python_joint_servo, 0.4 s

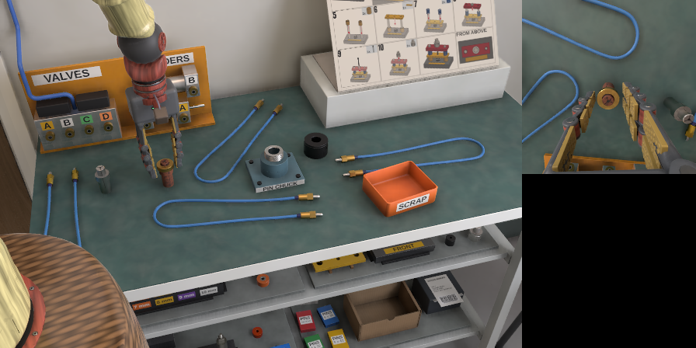R joints 37 36 38 78 0 28 -34, 507 -356 916, 0 0 -100, 5 100 0, 45. Torso joints 405. Camera -434 -155 1651, 70 -32 -64, -44 -90 -3
arm.servo_j([0.642, 0.623, 0.661, 1.365, 0.001, 0.486, -0.597])
arm.gripper.move(0.045)
torso.move(0.405)

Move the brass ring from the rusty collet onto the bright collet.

arm.servo_j([0.643, 0.618, 0.664, 1.370, 0.003, 0.476, -0.600])
arm.gripper.move(0.000)
